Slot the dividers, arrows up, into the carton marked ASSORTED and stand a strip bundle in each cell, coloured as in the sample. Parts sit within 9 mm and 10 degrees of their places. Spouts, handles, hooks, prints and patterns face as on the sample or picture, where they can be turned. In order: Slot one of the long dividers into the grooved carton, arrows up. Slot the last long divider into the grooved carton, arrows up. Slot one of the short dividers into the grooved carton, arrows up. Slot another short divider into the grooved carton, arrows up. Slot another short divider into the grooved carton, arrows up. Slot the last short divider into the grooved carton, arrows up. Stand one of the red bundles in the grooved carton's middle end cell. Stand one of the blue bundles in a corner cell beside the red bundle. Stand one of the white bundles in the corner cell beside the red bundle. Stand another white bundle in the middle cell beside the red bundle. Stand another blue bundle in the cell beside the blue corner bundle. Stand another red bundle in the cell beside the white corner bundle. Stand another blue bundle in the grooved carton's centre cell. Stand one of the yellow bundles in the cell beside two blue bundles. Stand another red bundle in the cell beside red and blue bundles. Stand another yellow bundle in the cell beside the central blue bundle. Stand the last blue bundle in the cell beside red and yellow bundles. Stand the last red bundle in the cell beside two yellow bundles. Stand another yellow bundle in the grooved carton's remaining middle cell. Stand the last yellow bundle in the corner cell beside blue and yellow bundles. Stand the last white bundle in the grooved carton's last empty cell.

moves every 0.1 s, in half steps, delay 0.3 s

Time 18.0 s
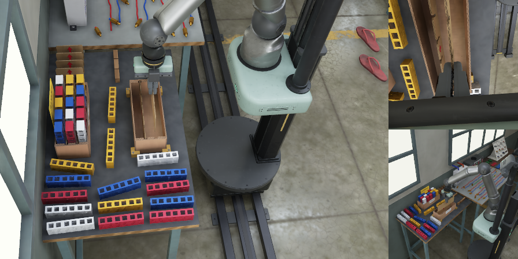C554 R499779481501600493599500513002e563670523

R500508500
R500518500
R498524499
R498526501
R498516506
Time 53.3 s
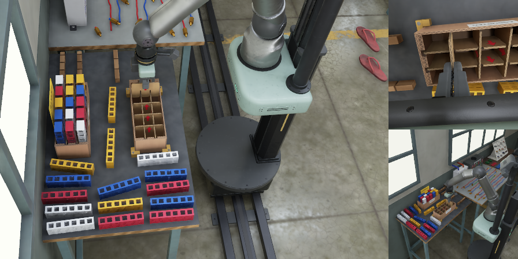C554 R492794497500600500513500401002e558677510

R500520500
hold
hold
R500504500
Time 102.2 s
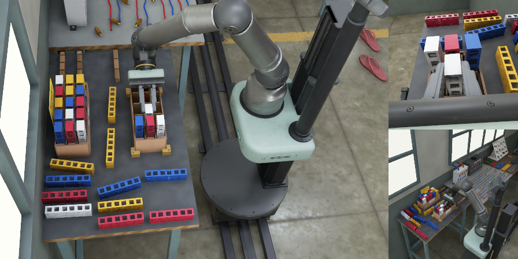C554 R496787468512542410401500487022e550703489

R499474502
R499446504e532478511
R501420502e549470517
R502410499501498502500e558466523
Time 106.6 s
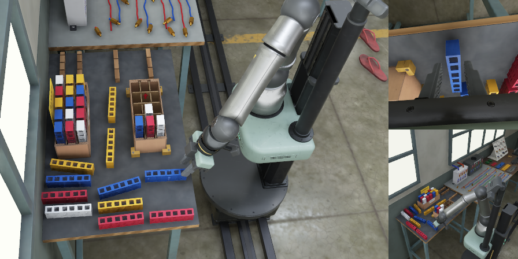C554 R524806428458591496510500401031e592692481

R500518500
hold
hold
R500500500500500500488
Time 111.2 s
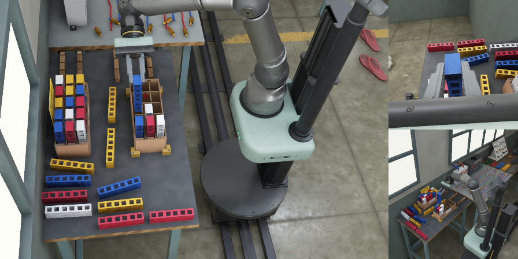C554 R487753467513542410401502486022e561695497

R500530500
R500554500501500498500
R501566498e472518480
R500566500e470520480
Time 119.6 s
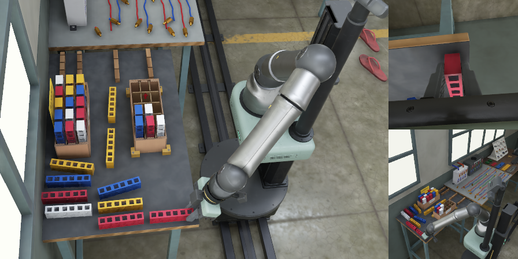C554 R528810394458591495512500401022e602707454

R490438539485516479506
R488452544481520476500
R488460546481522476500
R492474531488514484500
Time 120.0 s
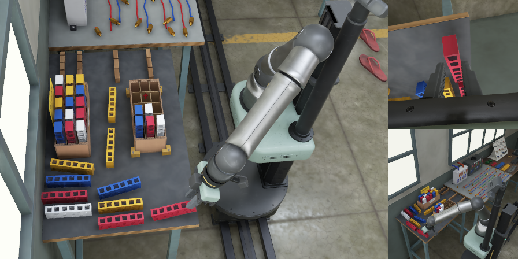C554 R527794399466594491503492400019e598699467

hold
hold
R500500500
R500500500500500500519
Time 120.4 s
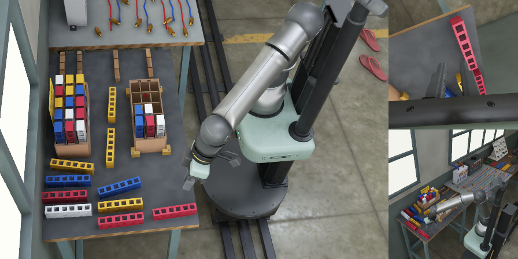C554 R525789406476596485492483402019e594694476

R506508493503494505500
R514518485509486513500
R524526479514480518500
R525528476515476521500
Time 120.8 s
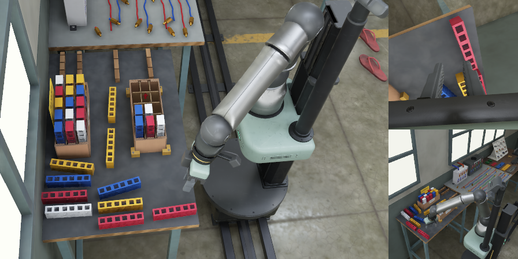C554 R526790405475596486494484402038e594694475

R525528476515476521500
R523526477514478518500
R516518486509484513500
hold
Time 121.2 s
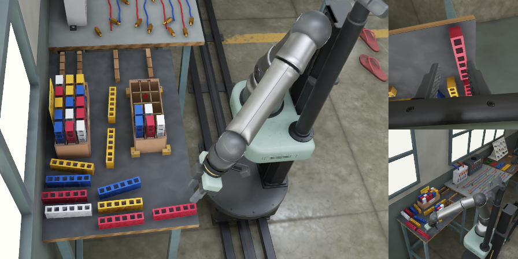C554 R531795400463592491512495401038e600697469

hold
hold
R498502499
R490520497
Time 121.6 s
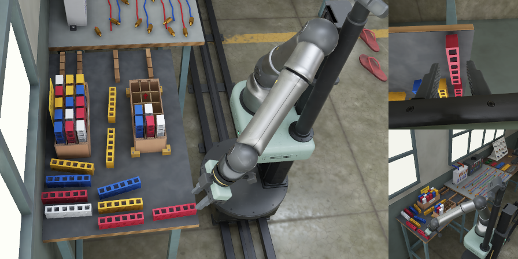C554 R533798399458591492519500402038e603699467

R484538498
R486548498
R494548498
R498546499
R500538500
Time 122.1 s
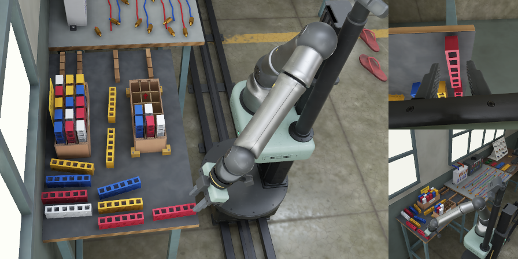C554 R531803398458591492519500402038e602702462

R499522502
hold
hold
R501500498500500500481
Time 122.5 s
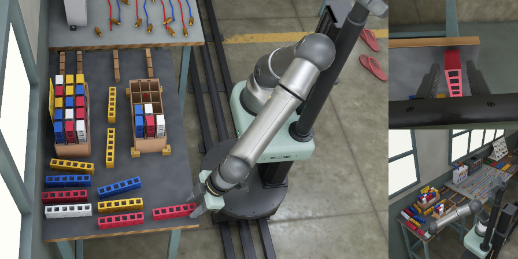C554 R530813398458591492519500402038e601705458

hold
hold
R500500500500500500495
hold
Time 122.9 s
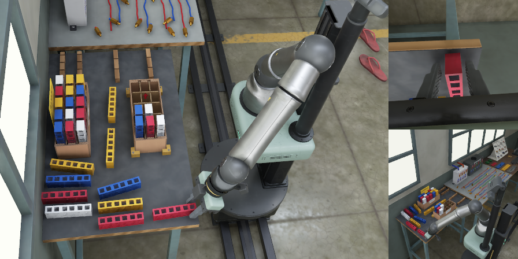C554 R530813398458591492519500402022e601705458

hold
R498472506499504498500
R496446514496506493500
R493440527490512485500
R488448538485518479500
R487452542483522477500
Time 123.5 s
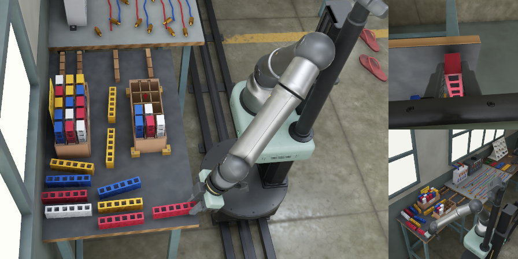C554 R530807399460591491517498401022e600701462

R489454543483522477500
R488456544483520477500
R486454544482520475500
R487454542482522475500
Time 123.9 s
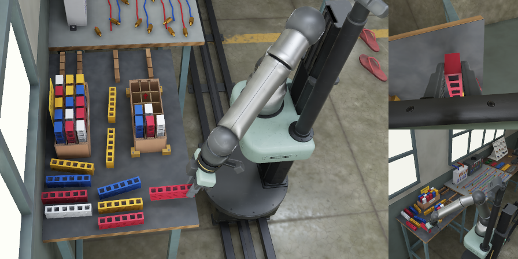C554 R527796408474595485500484401022e593694477

R487454542483522477500
R487454542483520477500
R487454542483520477500
R487452542483522477500
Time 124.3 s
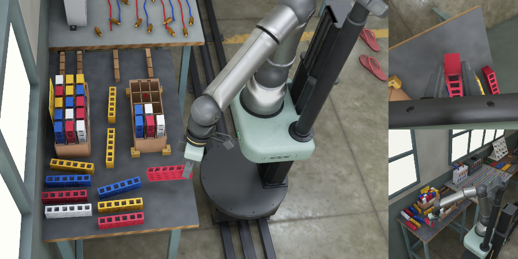C554 R524786418489596474480472406022e589690490

R487452542481522476500
R485452542482520475500
R485452542484520475500
R485454540483520477500
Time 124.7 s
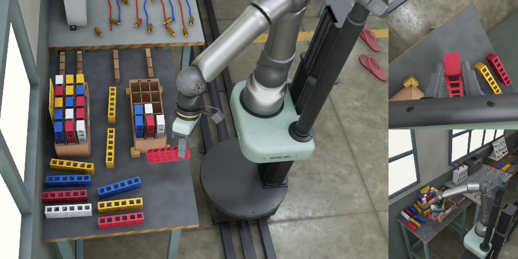C554 R521775427501593462459466415022e588688500

R485454540483522477500
R485456540483522477500
R485456542483520477500
R485460542483520477500
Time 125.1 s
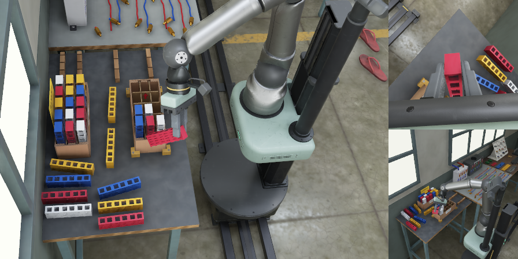C554 R518764436510586449440465428022e588687507

R483466541481520476500
R483472541481522476500
R483478541483522477500
R483484541483520477500
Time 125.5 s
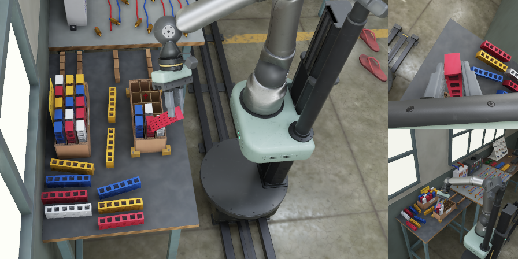C554 R515755446516575436424468444022e588687510

R483488541483520477500
R483494541483520477500
R483500543481520476500
R481506542481522476500e475506471
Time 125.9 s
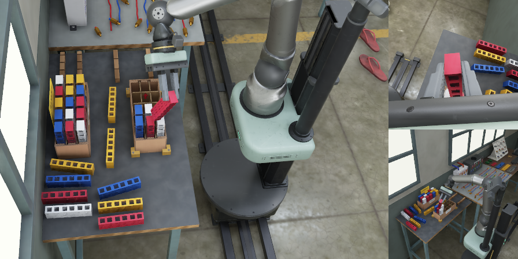C554 R511751455517563424411477461022e587687510

R481506541483522477500e473506470
R484506537485518478500e469508475
R485508535486516482500e470508480
R491506518492510490500e483506487
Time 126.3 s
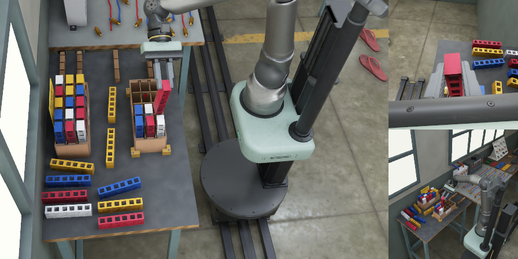C554 R507752464514549414403490479022e582688505

Re495502497
hold
hold
R500528500
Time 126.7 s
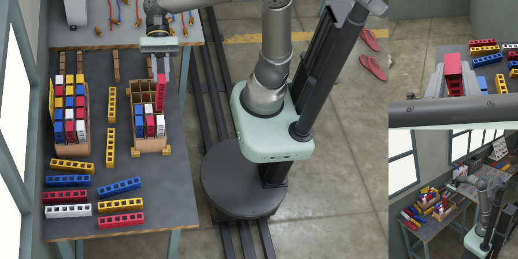C554 R505753469511542410401498487022e578689502

R500558500
R500568500501500498500
R500566500
R500554500
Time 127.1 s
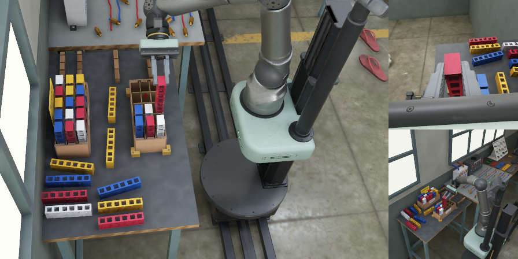C554 R505759469511542410401498487022e574691499

R500544500
R502546501
R502554501e460522471
R502554501e458526470
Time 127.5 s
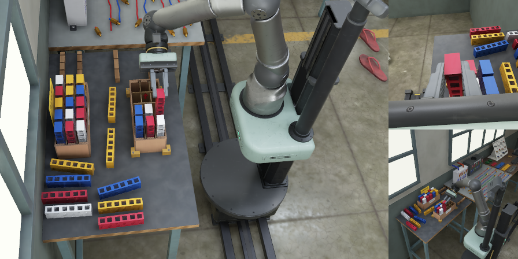C554 R505771469511543410401498487022e566694493

R500552500
R500542500
R500530500
R500516500
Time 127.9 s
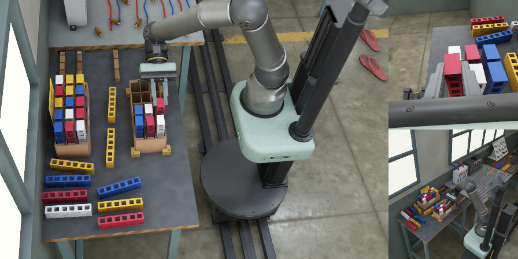C554 R505783469511543410401498487022e558699487

hold
hold
R500502500500500500510
R500502500500500500504
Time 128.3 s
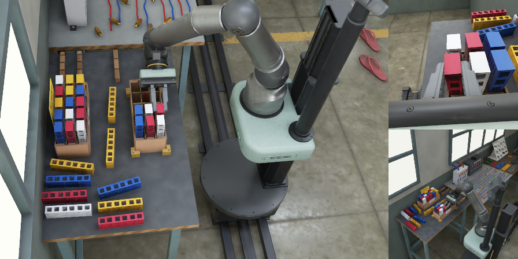C554 R505787469511542410401498487022e555701486

R500496500
R499472502
R499446504
R499422504
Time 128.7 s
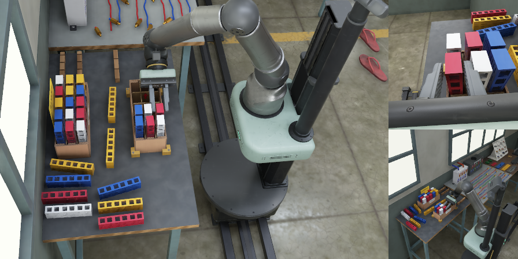C554 R505787469511542410401498487026e555701486

R501410498501498502500e564466533
R499426489506490510500
R498454477512482518500
R495478472513480522500
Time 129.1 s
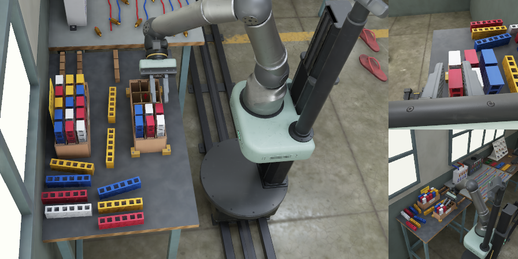C554 R505772469511543410401498487026e566694493

R497492470514478524505
R496498470516476525500
R496498470516476525500
R493500471514478524500
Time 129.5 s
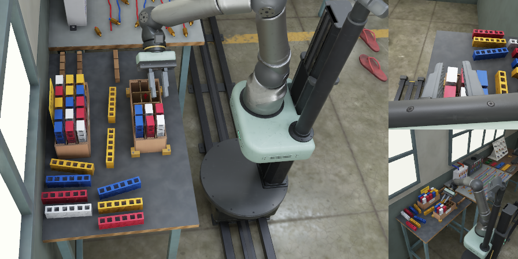C554 R504765464517554417406484471031e573692494

R493500471514478524500
R493500471516478527500
R495500472516478527500
R495500472514476524500
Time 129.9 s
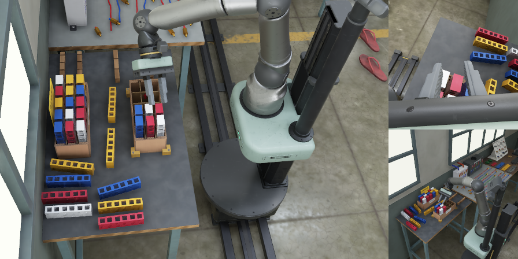C554 R503765457519566428417472452031e575691493

R493500471514476524500
R491502471516478525500
R493502471516478525500
R491510471514478524500
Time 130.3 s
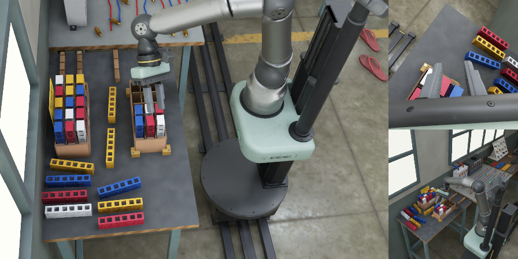C554 R501765451517578439434463435031e577691492

R491518473514478524500e508504477
R491522473516478525500
R491526471516478525500
R491530473514478524500
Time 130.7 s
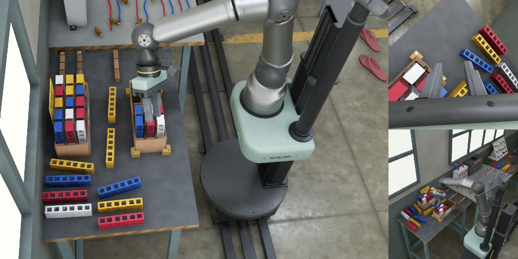C554 R499767445510587451454461420031e579692489

R491532471514478524500
R491532473514478524500
R491532471516476525500
R489532470516478525500
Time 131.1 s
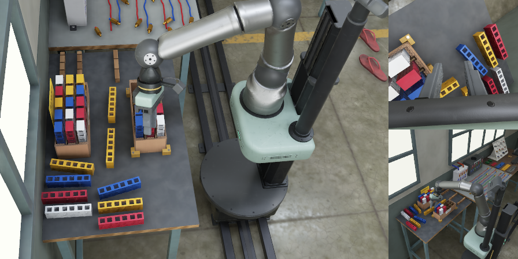C554 R497773438500593463476464410031e580693484

R489534470514478526500
R491536473514478524500
R491536473514478524500
R489540470514478524500
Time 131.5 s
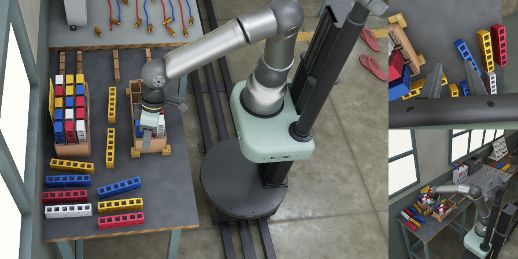C554 R495781432488596473499473404031e582695478

R489544470514478524500
R489548470514478524500e512522456
R489550472514480524500e510524453
R492548475513482522500
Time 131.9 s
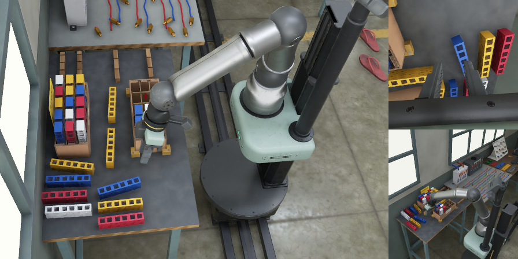C554 R493790425474595480520485403031e583697471

R493542480510484517500
R497524489
R499506498501498502500
hold
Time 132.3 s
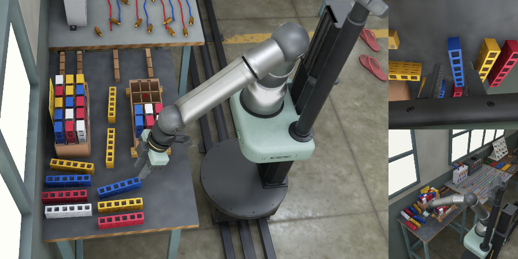C554 R491800419461591485535499406031e585702462

R500500500
R498502499
R490514497
R483526493
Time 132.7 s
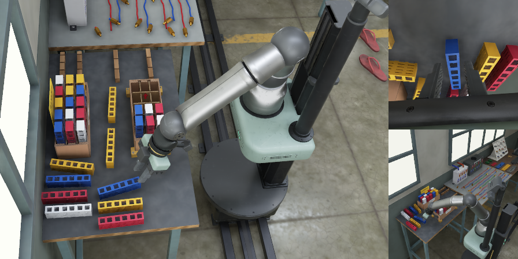C554 R491801419461591485536500407031e585703462

R487534495
R496538499
R500538500
R500532500
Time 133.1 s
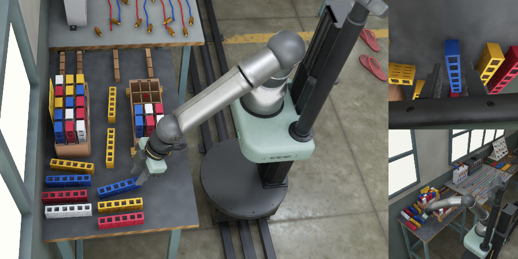C554 R488806418461591485536500407031e581705459

R500518500
hold
hold
R500498500500500500488
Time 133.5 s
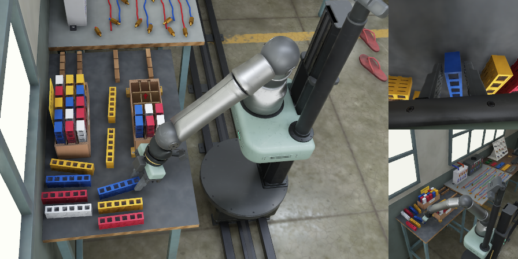C554 R488813418461591485536500407031e579707457

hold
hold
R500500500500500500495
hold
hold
